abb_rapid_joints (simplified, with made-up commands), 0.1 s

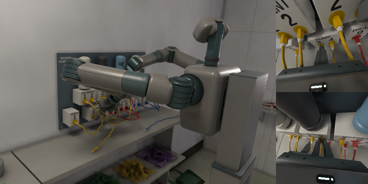R joints 105 16 -101 108 -112 65 -75, 645 79 221, 49 28 -82, 1 -95 -31, 14. L joints 100 35 -119 125 -137 80 -83, 641 196 102, 63 15 -76, 0 -98 -20, 0. Torso joints 725. Camera -342 969 590, 63 -74 -25, -75 -66 6
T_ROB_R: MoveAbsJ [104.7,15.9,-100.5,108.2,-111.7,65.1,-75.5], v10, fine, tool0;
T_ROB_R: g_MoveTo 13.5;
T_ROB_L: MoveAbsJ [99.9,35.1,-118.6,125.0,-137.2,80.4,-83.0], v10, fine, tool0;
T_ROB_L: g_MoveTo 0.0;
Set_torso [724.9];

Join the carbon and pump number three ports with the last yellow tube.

T_ROB_R: MoveAbsJ [104.8,15.8,-100.5,108.6,-111.2,65.3,-75.5], v30, fine, tool0;
T_ROB_R: g_MoveTo 0.0;
T_ROB_L: MoveAbsJ [99.9,35.2,-118.7,125.3,-137.2,80.6,-82.9], v20, fine, tool0;
